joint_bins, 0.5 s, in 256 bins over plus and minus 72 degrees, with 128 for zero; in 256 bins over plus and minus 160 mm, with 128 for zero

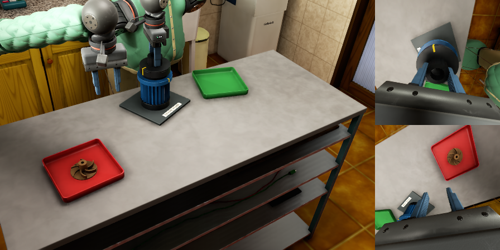R joints 140 77 -116 102 -75 111 -134, 626 -607 1083, 0 0 -100, -36 -93 0, 44. L joints 140 -9 -109 93 142 -69 149, 518 -350 1041, 0 0 -100, -92 39 0, 46. Torso joints 456. Camera 1406 -1061 1658, -56 55 -62, 68 73 4

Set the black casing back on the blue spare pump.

128 128 128 128 128 128 128 102 126 128 129 129 125 128 122 82 128
